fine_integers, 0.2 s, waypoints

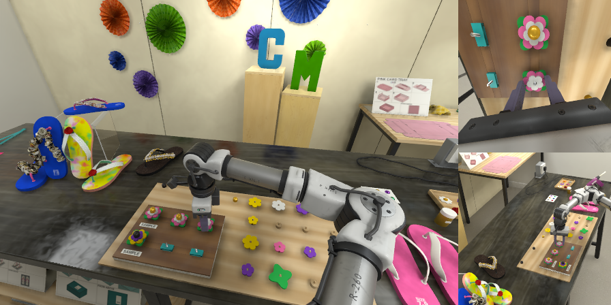R 621 238 55, 0 0 -100, 93 36 0, 40. Base. Camera 254 30 554, 80 29 -53, 34 -94 0
62122,23758,5487,-17722,-25921,70,4004,0,0,0

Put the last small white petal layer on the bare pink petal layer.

62123,23752,5409,-17719,-25930,79,4113,-14,-13,-1
